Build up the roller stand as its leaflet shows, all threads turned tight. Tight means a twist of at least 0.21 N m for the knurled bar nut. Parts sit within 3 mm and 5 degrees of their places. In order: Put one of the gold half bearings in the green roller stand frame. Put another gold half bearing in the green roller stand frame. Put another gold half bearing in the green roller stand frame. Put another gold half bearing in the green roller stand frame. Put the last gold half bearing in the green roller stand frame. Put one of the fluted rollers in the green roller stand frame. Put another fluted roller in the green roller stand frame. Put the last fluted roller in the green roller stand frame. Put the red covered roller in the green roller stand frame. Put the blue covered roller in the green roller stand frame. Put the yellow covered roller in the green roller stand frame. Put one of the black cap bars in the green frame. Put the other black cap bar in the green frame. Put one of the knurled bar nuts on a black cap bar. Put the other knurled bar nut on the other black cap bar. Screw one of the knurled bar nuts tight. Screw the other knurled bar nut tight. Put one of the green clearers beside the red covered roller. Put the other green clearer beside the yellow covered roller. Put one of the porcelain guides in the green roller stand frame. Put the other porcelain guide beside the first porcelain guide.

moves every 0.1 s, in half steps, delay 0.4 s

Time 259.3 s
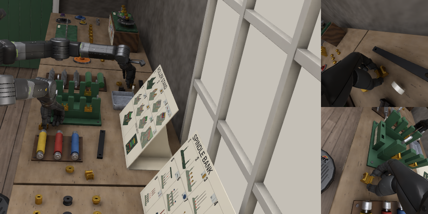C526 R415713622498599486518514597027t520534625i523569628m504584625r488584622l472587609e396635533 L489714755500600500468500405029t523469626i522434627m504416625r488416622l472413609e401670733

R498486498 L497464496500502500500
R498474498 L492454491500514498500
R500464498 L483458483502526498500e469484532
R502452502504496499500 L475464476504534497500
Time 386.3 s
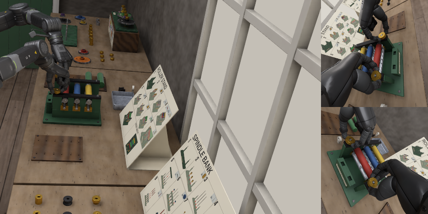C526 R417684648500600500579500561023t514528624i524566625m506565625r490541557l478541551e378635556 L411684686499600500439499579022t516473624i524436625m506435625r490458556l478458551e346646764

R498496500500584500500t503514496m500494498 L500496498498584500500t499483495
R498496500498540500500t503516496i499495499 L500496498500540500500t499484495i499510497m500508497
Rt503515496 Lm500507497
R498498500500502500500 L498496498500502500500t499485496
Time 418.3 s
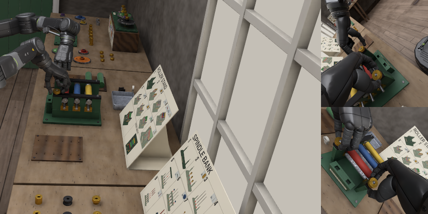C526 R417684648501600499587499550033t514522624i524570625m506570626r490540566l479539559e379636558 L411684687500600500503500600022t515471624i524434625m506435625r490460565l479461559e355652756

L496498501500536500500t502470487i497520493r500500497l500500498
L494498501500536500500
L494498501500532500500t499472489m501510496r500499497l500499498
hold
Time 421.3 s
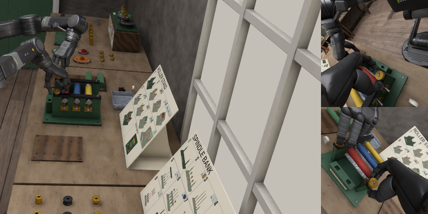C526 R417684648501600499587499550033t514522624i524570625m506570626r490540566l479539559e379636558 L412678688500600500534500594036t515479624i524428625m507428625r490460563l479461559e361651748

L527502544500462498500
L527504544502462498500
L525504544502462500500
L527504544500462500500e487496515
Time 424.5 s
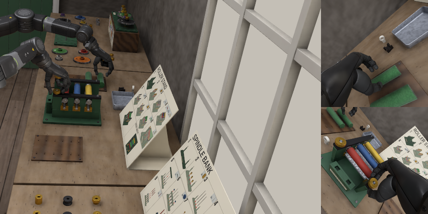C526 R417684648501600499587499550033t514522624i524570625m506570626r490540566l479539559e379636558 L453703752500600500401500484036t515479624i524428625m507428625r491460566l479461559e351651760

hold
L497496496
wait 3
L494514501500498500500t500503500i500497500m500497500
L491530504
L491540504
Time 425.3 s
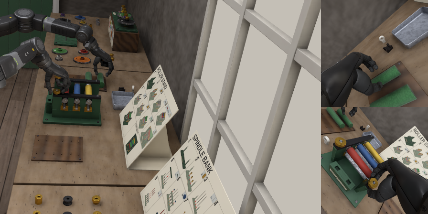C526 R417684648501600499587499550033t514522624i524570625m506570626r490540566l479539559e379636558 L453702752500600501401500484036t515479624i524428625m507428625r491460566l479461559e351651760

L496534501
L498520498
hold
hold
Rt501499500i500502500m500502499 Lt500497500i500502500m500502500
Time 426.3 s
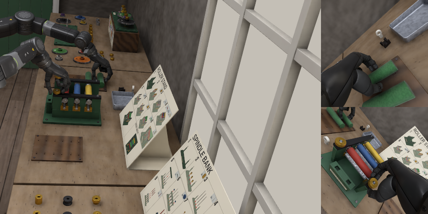C526 R417684648501600499587499550034t514522624i524571625m506571625r490540566l479539559e379636558 L452711752500600501401500483041t515481624i524425625m507425625r491460566l479461559e350654762

Lt503466488i498516495m499515494r500500497l500500498
Lt505458481i497521493m499521491l501500497
R498496498 L498494498t505460482r499500497l501500497
R498488498 L498484498i498522492r499500497
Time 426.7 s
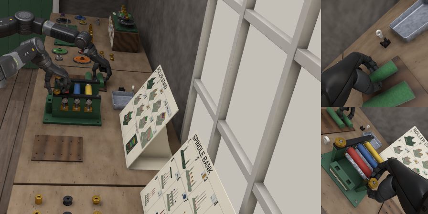C526 R417684648501600499587499550036t515521624i524572625m506573625r490540566l479539559e379636558 L452710753500600500401500483032t515478625i524431625m507431625r491460566l479461559e350654762

R498478498 L498470498t504463484i498521493m499520492r500500497l500500498
R498468498 L498452498t503466486i498519494m499518493r500500497l500500498
R497460494 L497440494t503470489i498516496m499515495l500499498
R499456482 L491428473t502474491i498513496m499513495r500499497l500499498e497466493
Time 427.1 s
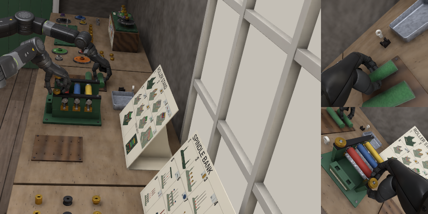C526 R417684648501600499587499550036t515521624i524572625m506573625r490540566l479539559e379636558 L452711752500600501401500483027t515474624i523431625m507432624r490460563l479461556e350654762

R499460464500502500500 L484422446t502478493i498512497m499511496l500499498e498454488
R500476447 L477426423500500500500t502481495i499510498m499510497r500499498e495452487
R500492437500502500500 L473436410t502482495l500499499
R502508435500502500500 L471446404t501482495m500509497r500499499
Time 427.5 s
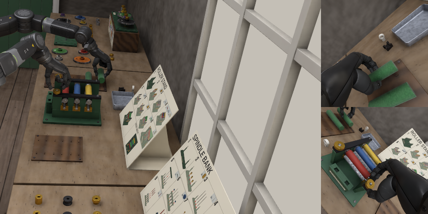C526 R417679648501600499587499550036t515521624i524572625m506573625r490540566l479539559e378634558 L452702752500600500401500483027t515474624i524432625m507432625r490460559l479461554e350651761

R500516435500502500500 L471454400t501481495i499510497l500499499
R500520437 L471458400t502478494i498511497m499510497r499499499e507464472
R500520437500502500500 L470462398t502476493m499511496r499499499e508460466
R501522439e467524457 L468464396t503475492i498512497
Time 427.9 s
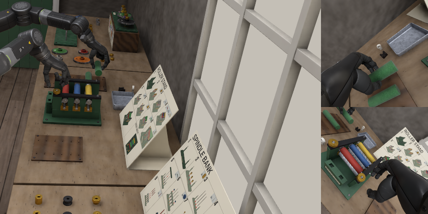C526 R417673638501600499587499549036t515521624i524572625m506573625r490540566l479539559e374635550 L448688738500600500401500483028t515475624i524432626m506432625r490459557l478459552e348641759

R499524441500502502500e468524461 L468470396m500511496
R499524443e466524462 L468472396i499512496
R499528443500502500500 L468478394t502475492
R501528443 L468484394
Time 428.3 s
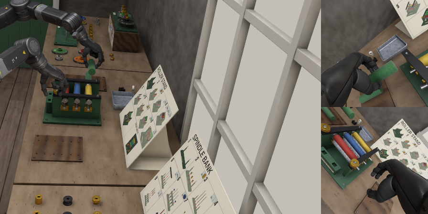C526 R418678625501600500588499548036t515521624i524572625m506573625r490540566l479539559e368641539 L442679717500600500401500483028t515476624i523432625m506432625r490458556l478458551e350634754

R500528445500502500500 L470492396
R499524453 L471504400
R499520462500502500500 L473518410498500500500t502474491m499512495e522492445
R499514472 L481532441
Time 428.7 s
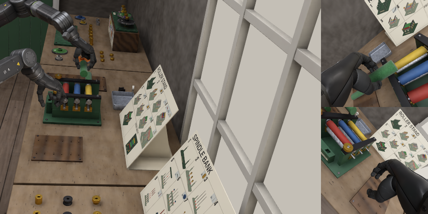C526 R418683612500600500588500547036t515521624i524572625m506573625r490540566l479539559e360646531 L436674695500600501401500483028t515475624i523432625m507432625r490457556l478458551e353627745

R499508482 L488536472
R499504492 L495526493t502473491i499513496
Lm500513495
hold
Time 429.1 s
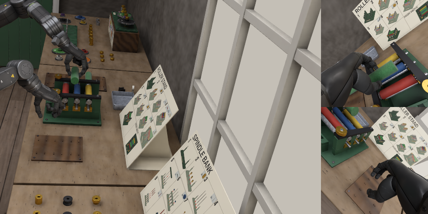C526 R418689602500600501589500546036t515521624i524572625m506573625r490540566l479539559e353652525 L430675673500600500401500483028t515475624i523432625m507432625r490457556l478458551e357624733

Lt502474491m499512495
hold
hold
L499498504t502475492i498512497m500512496
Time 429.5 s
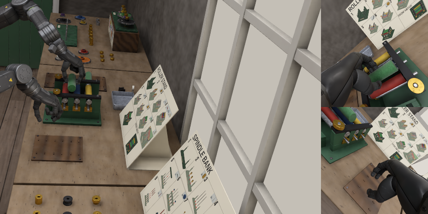C526 R419691599500600500589500546036t515521624i524572625m506573625r490540566l479539559e352654524 L429681669500600500401500483028t515475624i524432625m506432625r490457556l478458551e359626731

L499498506
hold
hold
hold
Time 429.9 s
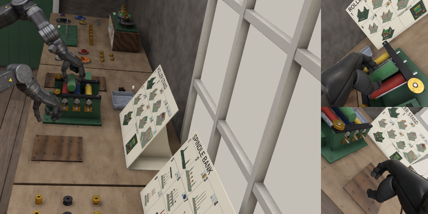C526 R418691599500600500589500545036t515521624i524572625m506573625r490540566l479539559e352654524 L429681669500600500401500483028t515475624i524433625m506432625r490457556l478458551e359625731

L496506501502500500500t502476493m499511496
L494514503i498511497
L494522503502500500500t502477493
L496522503
L498520500
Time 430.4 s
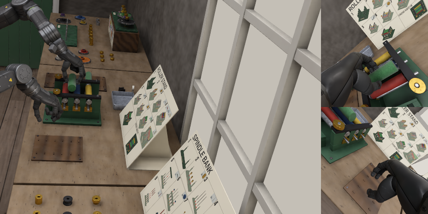C526 R418691599500600500589500545036t515521624i524572625m506573625r490540566l479539559e352654524 L429681670500600500401500483028t515475624i524432625m507432625r490457556l478458551e359626731

L498516500
L496508501t502475493i499512497m499512496
hold
L498498502
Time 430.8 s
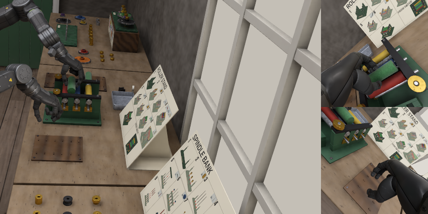C526 R418691599500600500589500545036t515521624i524572625m506573625r490540566l479539559e352654524 L429685670500600501401500483028t515475624i523432625m507432625r490457556l478458551e360627732

hold
Lt502477493m500511496
hold
Lt501489497i500506498m500505498
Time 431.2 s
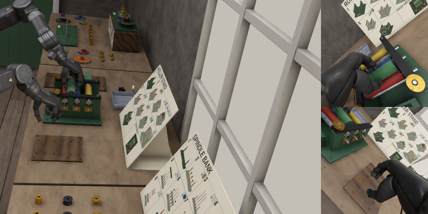C526 R418691599500600500589500545036t515521624i524572625m506573625r490540566l479539559e352654524 L429688670500600501401500483028t515475624i523432625m506432625r490457556l478458551e361628732

Lt500499500i499500500m499500500
Lt500501500i500499500m499499500
Lt500501500i500498500m500498500
Lt500501500i500498500m500498500
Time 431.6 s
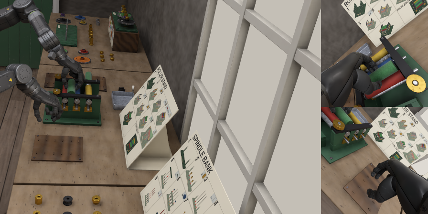C526 R418691599500600500589500545036t515521624i524572625m506573625r490540566l479539559e352654524 L429688670500600501401500483028t515475624i523432625m507432625r490457556l478458551e361628732

Lt500502500i500497500m500498500
Lt500503500i500497500m500497500
L498496502i500498500m500498500r500500503l500501503
Lt500501500r500501504
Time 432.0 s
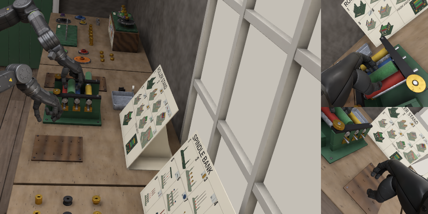C526 R418691599500600500589500545036t515521624i524572625m506573625r490540566l479539559e352654524 L429688670500600501401500483033t515478625i524430625m506430625r490457556l478458551e361628732

Lr500502507l501502506
Lt500499500l501501503
L496496501r500500503
L496494501r500500502l500500502
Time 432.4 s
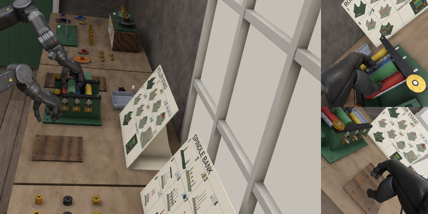C526 R418691599500600500589500545036t515521624i524572625m506573625r490540566l479539559e352654524 L429688670500600501401500483038t515480625i523427625m506427625r490458558l478459552e361628732

L496492501r500500502
L498486502r500500502
L498478502l501500502e495488495
L499470504
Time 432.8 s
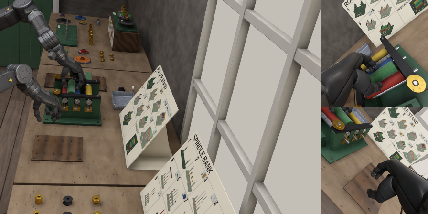C526 R418691599500600500589500545036t515521624i524572625m506573625r490540566l479539559e352654524 L429687670500600501401500483037t515479625i523427625m506427625r490459563l478460556e361628732

L497466507r500501501
L500466531
L504476566
L508488596e473504560
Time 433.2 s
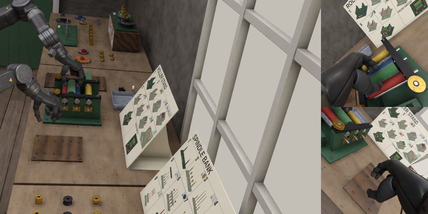C526 R418691599500600500589500545036t515521624i524572625m506573625r490540566l479539559e352654524 L429684670500600501401500483037t515479625i523427625m506427625r490459565l479461559e360627731

L511498612
L510502614
L510510614
L509514612e468526559
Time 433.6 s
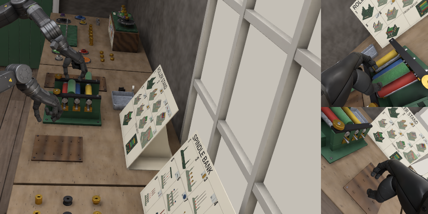C526 R418691599500600501589499545036t515521624i524572625m506573625r490540566l479539559e352654524 L430679679500600501401500483037t515479625i523427625m506427625r490460566l479461560e357626736

L510516614500498498500e466524555
L509518612e467528551
L510522614e470532546
L511530610e475538541
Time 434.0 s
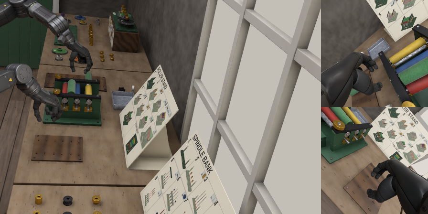C526 R418691599500600500589500545036t515521624i524572625m506573625r490540566l479539559e352654524 L432680702500600501401500483037t515479625i523427625m506427625r490460566l479461560e350629751

L510532608e475536537
L509542602498500500500e481536530
L508554594e486538523
L505558570e489532518
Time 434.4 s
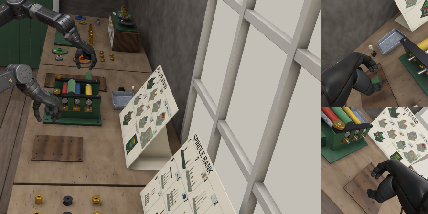C526 R418691599500600500589500545036t515521624i524572625m506573625r490540566l479539559e352654524 L435685726500600501402500483037t515479625i523427625m506427625r490460566l479461560e343635762

L503554536
L500538512
L498518502
hold
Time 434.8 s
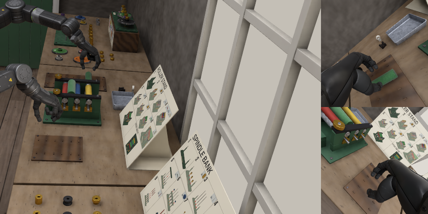C526 R418691599500600500589500545036t515521624i524572625m506573625r490540566l479539559e352654524 L437695747500600500402500483037t515479625i523427625m506427625r490460566l479461560e338643769

hold
hold
hold
hold
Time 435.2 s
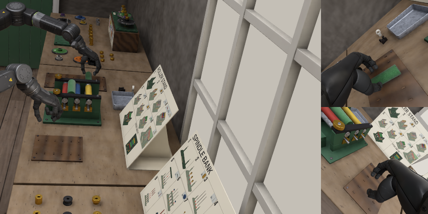C526 R418691599500600500589500545036t515521624i524572625m506573625r490540566l479539559e352654524 L437702750500600500402500483037t515479625i523427625m506427625r490460566l479461560e338647770

L500496498
hold
L498498498
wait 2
L496516503t500502500i500498500m500498500
L494532503
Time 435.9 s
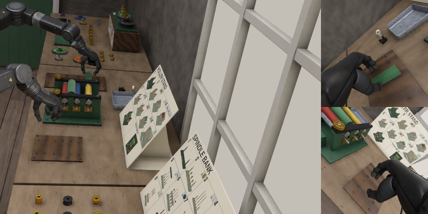C526 R418691599500600500589500545036t515521624i524572625m506573625r490540566l479539559e352654524 L437702749500600500402500483037t515479625i523427625m506427625r490460566l479461560e338647770

L494540503t500502500
L496532501
L498518500
L498504500
hold
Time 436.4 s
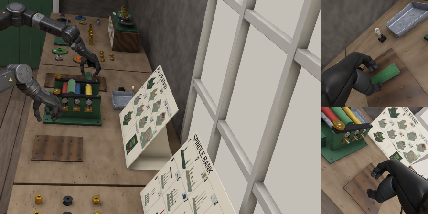C526 R418691599500600500589500545036t515521624i524572625m506573625r490540566l479539559e352654524 L437706750500600500402500483040t515480625i523425625m506426625r490460566l479461560e338648771

hold
Lt500494500i500505500m500505500
hold
Lt500494500i500505500m500505500
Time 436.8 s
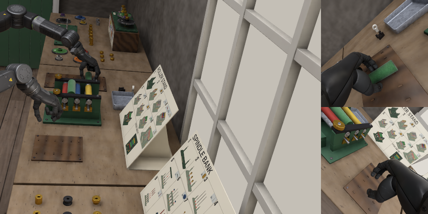C526 R418691599500600500589500545036t515521624i524572625m506573625r490540566l479539559e352654524 L437711750500600500402500483041t515481625i523425625m506425625r490460566l479461560e338650771

Lt500495500i500505500m500505500
Lt500493498i500504499m500504498
Lt502476493i499511497m500511496r500500498l500500498
Lt504462484i498518494m500517492r500500497
Lr500500497l501500497
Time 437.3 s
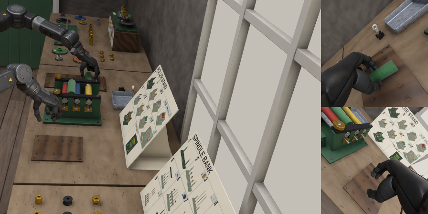C526 R418691599500600500589500545036t515521624i524572625m506573625r490540566l479539559e352654524 L437711750500600500402500483032t515477625i523429626m506429626r490460566l479461560e338650771

L498490500t504465486i498518494m499518493r500500497
L498480500t504467487r500500497l501499498
L498468500t503469488i498517495m499516494r500500497l500500498
L498458498t503472490i498514496m499514495r500500497l500500498
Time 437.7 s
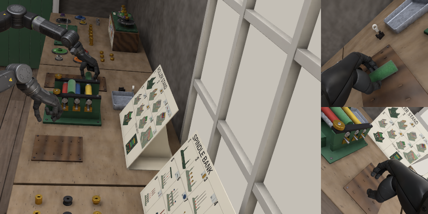C526 R418691599500600500589500545036t515521624i524572625m506573625r490540566l479539559e352654524 L437711750500600500402500483028t515474624i524431625m506431625r490460564l479461558e338650771

L490446502502496498500t503475492i498513497m499513496r500499497l500500498e490474500
L479438506502486498500t502477493i498512497m499512496r500499497l500499498
L460438514500476500500t502479493i499511497m500511496l500499498
L443450519500470500500t502480494m500510496r500499498l500499498
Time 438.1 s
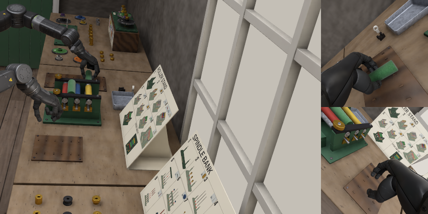C526 R418691599500600500589500545036t515521624i524572625m506573625r490540566l479539559e352654524 L437708750500600500402500483027t515474624i524432625m507431625r490460561l479460555e338649771

L441464521500474500500t502481495i499510498m500510497
L450478518500480500500t502478493i498511497m499511496r500499499l500499499
L467488510500488502500t502476493i498512497m499512496r500498499
L484494503500494502500
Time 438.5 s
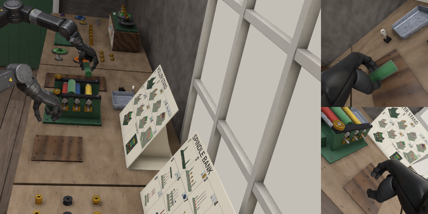C526 R418691599500600500589500545036t515521624i524572625m506573625r490540566l479539559e351654524 L432696751501600500404501474028t515474624i524431625m506431625r490460558l478459552e334644772

Lt503474492i499513497
hold
hold
Lt502476492 B502503495
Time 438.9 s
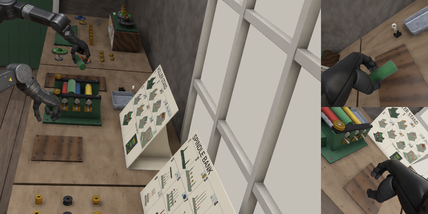C526 R418691599500600500589500545036t515521624i524572625m506573625r490540566l479539559e352654524 L422691755501600500409501459028t515475624i523431625m506431625r490458556l478458551e326643776

B508512482
L500498502t502477493i499512497m500511496 B516524464
L503502507498500500500 B523535449
B527541440
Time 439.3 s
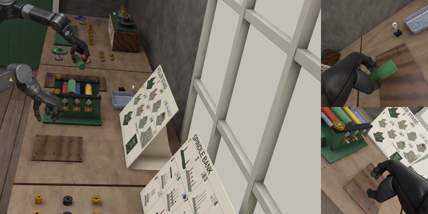C526 R418691599500600500589500545036t515521624i524572625m506573625r490540566l479539559e352654524 L422691755500600501409501458028t515474624i524431626m506431625r490457556l478458551e326642776

Lt502478493 B528541439
B525536446
R497498493500502500500 Li498511497 B518526460
R495498493 Lt502479494 B509513479
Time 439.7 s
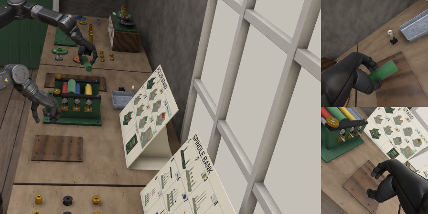C526 R417691596500600501593499537036t515521624i524572625m506573625r490540566l479539559e345653528 L436690751501600501406501467028t515474624i524431626m506431625r490457556l478458551e342643781

hold
hold
L496496499
hold
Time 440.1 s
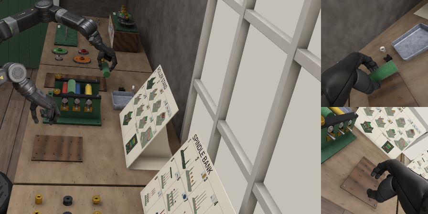C526 R417691594500600500598500522036t515521624i524572625m506573625r490540566l479539559e333654536 L459692744500600500402500482028t515474624i524431626m506431625r490457556l478458551e371642787

hold
hold
hold
hold
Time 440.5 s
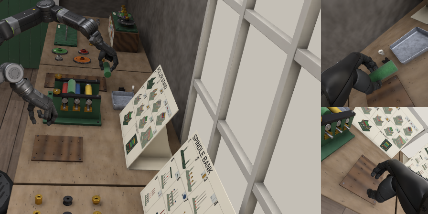C526 R416690592501600500598499520036t515521624i524572625m506573625r490540566l479539559e332654536 L459690741501600500401501483028t515475624i523431626m506431625r490457556l478458551e372642787

hold
hold
Ri500501500
Rt500496501i500506501m500495497
